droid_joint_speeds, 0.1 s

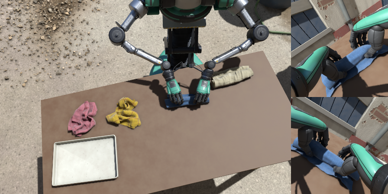R joints 79 46 -102 109 -5 -44 103, 565 -51 832, 40 28 -87, 87 16 46, 33, tips 15 20 125, 21 69 126, 4 66 126, -13 59 122, -28 62 109. L joints 63 44 -82 108 -1 -46 84, 569 41 831, 40 -24 -88, -88 18 -44, 37, tips 17 -11 125, 21 -65 126, 4 -62 126, -13 -58 122, -27 -56 109. Torso joints 229. Base. Camera 1152 -166 2154, -42 -7 -91, 0 100 -7

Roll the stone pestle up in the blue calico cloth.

[-0.32, 0.06, 0.10, 0.05, -0.87, -0.15, 0.32, 0.81, 0.000, 0.000, 0.000, 0.000, 0.000, 0.000, 0.000, 0.000, 0.000, 0.000, 0.000, 0.000, 0.000, 0.000, 0.000, -0.36, -0.01, 0.12, 0.02, -0.93, 0.02, 0.41, 0.77, 0.000, 0.000, 0.000, 0.000, 0.000, 0.000, 0.000, 0.000, 0.000, 0.000, 0.000, 0.000, 0.000, 0.000, 0.000, 0.000, 0.000, 0.000, 0.00]
